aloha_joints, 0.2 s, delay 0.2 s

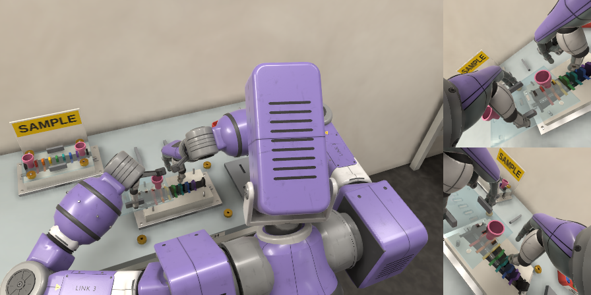R joints 129 13 -91 104 56 -78 75, 527 99 87, 3 -1 -100, 94 33 2, 22, tips 15 21 124, 15 72 125, 7 44 74, -10 40 66. L joints 92 65 -46 130 56 -88 55, 498 231 96, 0 0 -100, -100 0 0, 82, tips 15 2 124, 24 -96 125, 6 -96 125, -10 -43 56. Torso joints 279. Camera -231 289 953, 65 -29 -70, -37 -93 4
[1.612, 1.134, -0.809, 2.270, 0.983, -1.532, 0.960, 0.86, 0.015, 0.002, 0.124, 0.024, -0.096, 0.125, 0.006, -0.096, 0.125, -0.010, -0.043, 0.056, 2.247, 0.234, -1.588, 1.810, 0.976, -1.364, 1.310, 0.23, 0.015, 0.021, 0.124, 0.015, 0.072, 0.125, 0.007, 0.044, 0.074, -0.010, 0.040, 0.066, 0.279]

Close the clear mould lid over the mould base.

[1.713, 0.803, -0.929, 2.275, 0.847, -1.777, 1.142, 0.70, 0.016, -0.023, 0.124, 0.022, -0.082, 0.126, 0.007, -0.084, 0.125, -0.010, -0.043, 0.056, 2.221, 0.425, -1.563, 1.799, 1.122, -1.117, 0.843, 0.23, 0.016, 0.022, 0.124, 0.015, 0.072, 0.126, 0.007, 0.044, 0.075, -0.010, 0.040, 0.066, 0.279]
